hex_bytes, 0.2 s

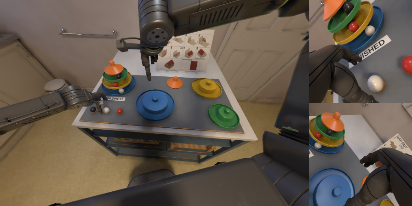R -28 232 345, 0 100 0, -20 0 98, 81, tips 13 -11 103, 20 89 104, 5 90 105, -8 34 55, -18 33 51. L -281 453 341, 0 100 0, 8 0 -100, 81, tips 13 9 104, 20 -85 105, 5 -87 105, -8 -34 56, -18 -32 50. Base. Head -11 52. Camera 527, 0 78 62, 100 0 0

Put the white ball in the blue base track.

8008008008008008000008008008008008008008008008008008008008008008007F680387E80080080045F8017808067FF8528007FF85D800800800800800800800800800800800800
